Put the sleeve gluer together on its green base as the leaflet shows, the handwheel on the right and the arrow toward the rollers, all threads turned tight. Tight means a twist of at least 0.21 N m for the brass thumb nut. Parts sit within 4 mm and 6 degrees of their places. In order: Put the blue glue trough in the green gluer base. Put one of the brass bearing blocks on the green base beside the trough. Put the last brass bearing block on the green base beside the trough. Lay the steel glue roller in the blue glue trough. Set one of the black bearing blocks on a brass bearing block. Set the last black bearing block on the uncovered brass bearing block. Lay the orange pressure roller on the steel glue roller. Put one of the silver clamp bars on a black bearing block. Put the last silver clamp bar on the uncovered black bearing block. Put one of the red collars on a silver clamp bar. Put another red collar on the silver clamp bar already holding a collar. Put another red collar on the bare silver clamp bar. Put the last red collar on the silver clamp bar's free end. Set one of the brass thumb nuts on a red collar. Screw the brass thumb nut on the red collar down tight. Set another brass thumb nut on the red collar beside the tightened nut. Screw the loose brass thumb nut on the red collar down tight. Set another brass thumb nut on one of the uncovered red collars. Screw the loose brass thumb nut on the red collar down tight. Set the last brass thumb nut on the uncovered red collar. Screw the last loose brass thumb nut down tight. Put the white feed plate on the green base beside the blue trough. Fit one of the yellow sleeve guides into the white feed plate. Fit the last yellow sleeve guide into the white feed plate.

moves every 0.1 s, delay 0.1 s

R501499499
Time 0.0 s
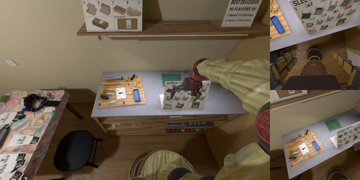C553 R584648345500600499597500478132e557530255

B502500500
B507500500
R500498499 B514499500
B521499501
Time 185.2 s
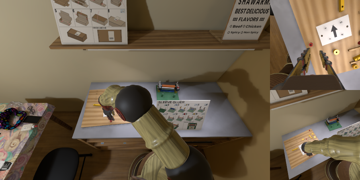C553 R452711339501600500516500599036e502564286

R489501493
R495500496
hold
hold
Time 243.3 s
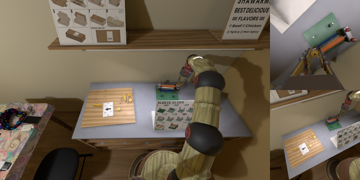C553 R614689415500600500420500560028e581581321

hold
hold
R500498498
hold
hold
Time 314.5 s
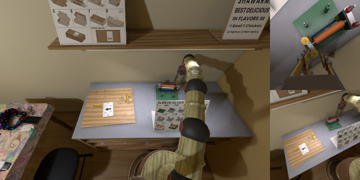C553 R617700432500600500419500558036e584607334

R499497497500500500464
R499498498
hold
hold
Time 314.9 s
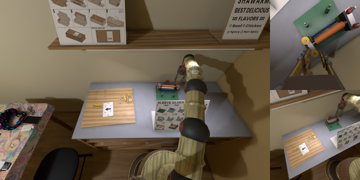C553 R617700433500600500419500558035e584607334

hold
hold
hold
hold
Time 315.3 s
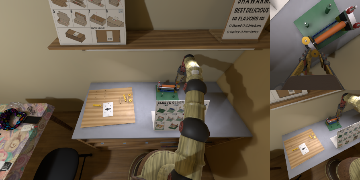C553 R617700432500600499419500558027e584608334

R499497498501504500500
R499497498501523500500
R499497498501544500500
R498497498501556501500
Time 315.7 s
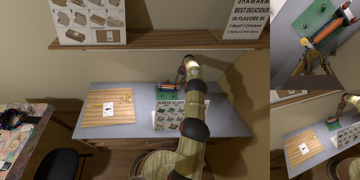C553 R617700432500600500432500573027e584607334

R498497499501559501500
R498497499501559501500
R498497499501558501500
R498497499501558501500
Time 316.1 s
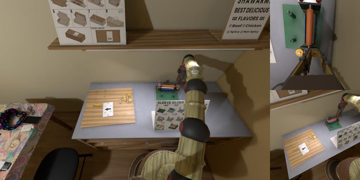C553 R617700432500600499507501600027e584607334

R498497499501559501500
R498497499501559501500
R499498499501559501500
R499498499501559501500
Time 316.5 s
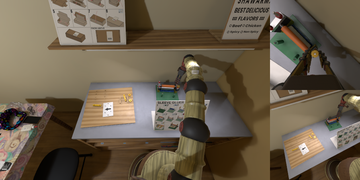C553 R617700432500600499578500563027e584607334

R499498500501559501500
R499498500501558501500
R499498500501558501500
R499498500501559501500
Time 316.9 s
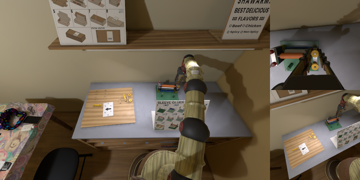C553 R617700432500600499599500486027e584608334

R499498500501559501500
R499498500501559501500
R499498499502559501500
R500498499502559500500
